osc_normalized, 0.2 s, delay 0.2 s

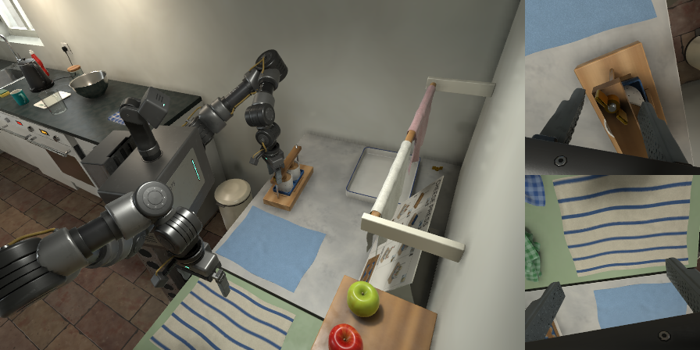R 360 -331 331, 0 0 -100, -98 18 0, 110. L 369 243 167, 0 1 -100, -68 73 1, 58. Base. Camera 710 -655 1026, -30 69 -66, 95 28 -14

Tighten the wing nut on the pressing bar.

[0.000, 0.000, 0.000, 0.000, 0.000, 0.000, -1.00, -0.001, 0.001, 0.004, 0.012, -0.007, 0.623, -0.05, 0.000, 0.000, 0.000]
